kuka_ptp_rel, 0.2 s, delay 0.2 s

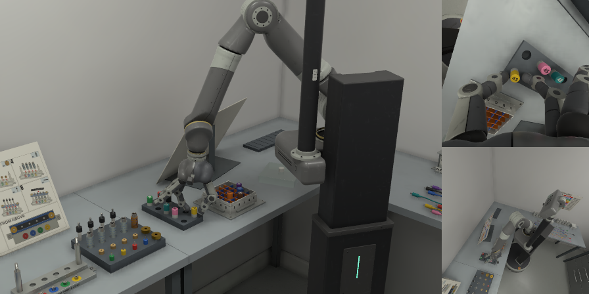R joints -78 36 4 121 -15 23 23, 137 454 55, 3 5 -100, 48 88 5, 27, tips 0 -26 175, 30 123 159, 0 24 178, -30 122 159. Torso joints 857. Camera -1583 871 976, 89 -26 -37, -28 -96 1

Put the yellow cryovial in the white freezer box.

GRIP(15.9)
SET_thumb({thumb_x 0.0, thumb_y 2.7, thumb_z 0.0})
SET_middle({middle_x 0.0, middle_y -2.5, middle_z 0.0})
